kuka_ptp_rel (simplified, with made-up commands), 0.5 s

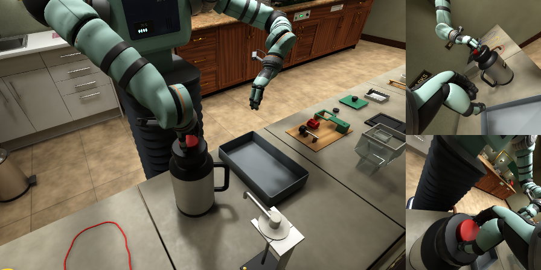R joints 99 32 -127 70 -29 72 40, 449 -90 1053, 0 0 -100, -68 73 0, 45, tips 15 10 105, 17 68 105, 3 67 105. L joints 34 60 -39 112 97 -60 -3, 424 170 1071, 6 -12 -99, -45 88 -14, 25, tips 13 -20 105, 17 -58 106, 3 -58 105. Torso joints 413. Base. Camera 875 -281 1453, -68 37 -63, 51 86 -5

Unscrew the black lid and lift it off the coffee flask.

R: PTP_REL {A1 -0.40, A2 -15.19, A3 0.05, A4 -15.81, A5 -33.55, A6 33.90, A7 -51.69}
R: GRIP(29.8)
L: PTP_REL {A1 0.14, A2 -0.18, A3 -0.11, A4 -0.04, A5 -0.20, A6 -0.12, A7 0.25}
L: GRIP(25.7)
